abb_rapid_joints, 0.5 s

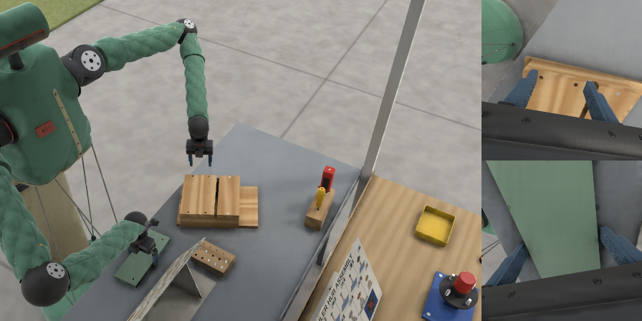R joints 81 27 -128 120 -121 60 12, 487 -38 21, 0 0 -100, 100 6 0, 110. L joints 39 80 -69 132 63 -74 -7, 474 408 142, 0 0 -100, 88 48 0, 70. Torso joints 848. Base. Camera 1313 -776 1612, -34 62 -71, 87 49 2
T_ROB_R: MoveAbsJ [81.2,26.6,-127.6,120.1,-121.5,60.0,11.7], vmax, fine, tool0;
T_ROB_R: g_MoveTo 109.8;
T_ROB_L: MoveAbsJ [38.9,80.2,-69.0,132.0,63.4,-73.8,-7.4], vmax, fine, tool0;
T_ROB_L: g_MoveTo 70.0;
Set_torso [848.4];
Set_base [0.0,0.0,0.0];

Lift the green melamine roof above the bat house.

T_ROB_R: MoveAbsJ [80.7,26.5,-127.8,119.6,-122.0,59.6,11.2], vmax, fine, tool0;
T_ROB_R: g_MoveTo 69.8;
T_ROB_L: MoveAbsJ [38.9,80.3,-68.9,132.0,63.6,-73.9,-7.5], vmax, fine, tool0;
T_ROB_L: g_MoveTo 45.0;
Set_base [-0.1,0.0,0.0];
